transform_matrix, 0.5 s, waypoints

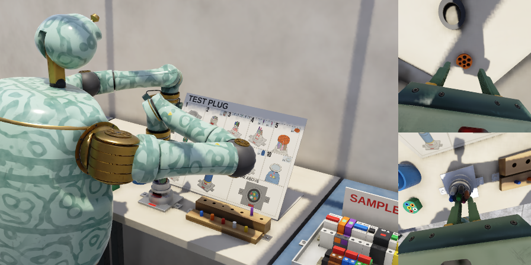R 362 -43 89, 1 0 -100, 21 -98 1, 15. L 638 236 77, 0 1 -100, 80 61 1, 65. Base. Camera -456 -1060 748, 64 67 -37, 73 -69 2
right matrix: 0.978 0.210 0.006 0.362 0.210 -0.978 -0.005 -0.043 0.004 0.006 -1.000 0.089; gripper: 0.015
left matrix: -0.606 0.795 -0.001 0.638 0.795 0.606 0.012 0.236 0.010 0.007 -1.000 0.077; gripper: 0.065
base: 0.000 0.000 0.000

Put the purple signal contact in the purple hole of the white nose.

right matrix: 0.978 0.210 0.006 0.372 0.210 -0.978 -0.005 -0.068 0.004 0.006 -1.000 0.120; gripper: 0.017
left matrix: -0.606 0.795 -0.001 0.638 0.795 0.606 0.012 0.236 0.010 0.007 -1.000 0.076
base: 0.000 0.000 -0.001
